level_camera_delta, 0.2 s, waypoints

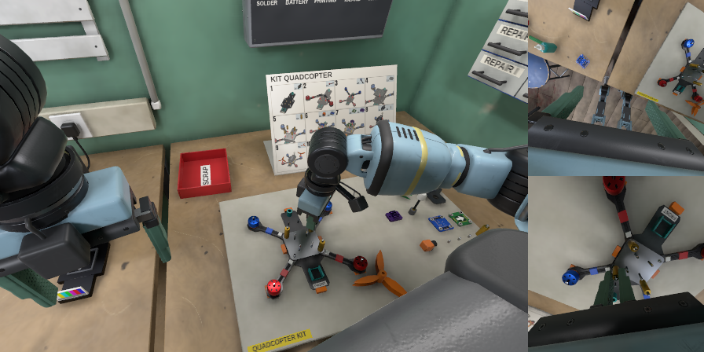R 116 489 363, 0 100 0, -53 0 -85, 11. L -176 273 135, 0 100 0, 91 0 42, 110. Base. Head -25 43. Camera 1369, 0 68 73, 100 0 0

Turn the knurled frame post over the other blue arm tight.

R501500500500536500489 L500500500500500500500 B500499500
